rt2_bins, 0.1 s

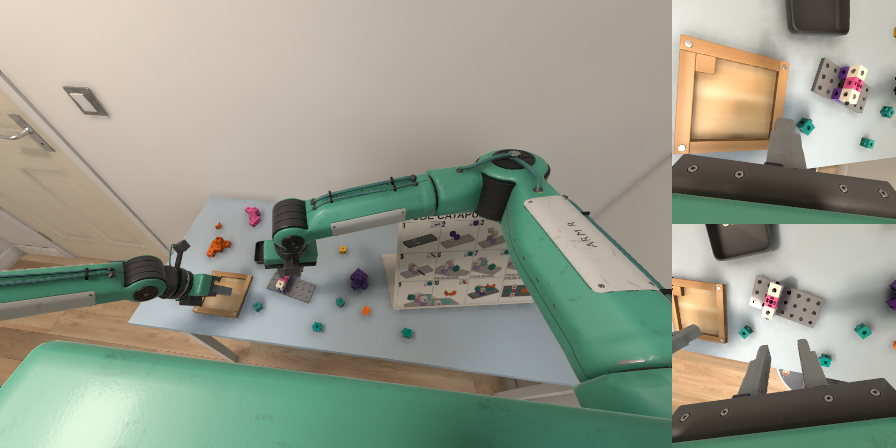R 413 157 941, 4 17 -98, 27 -95 -15, 32. L 380 341 856, 30 -39 -87, -5 -92 40, 0. Base. Head 6 50. Camera 131 11 1486, 64 7 -77, 11 -99 0

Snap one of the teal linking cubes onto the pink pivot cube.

0 121 119 128 137 120 151 182 128 128 128 128 128 128 254 128 128 128 128 128
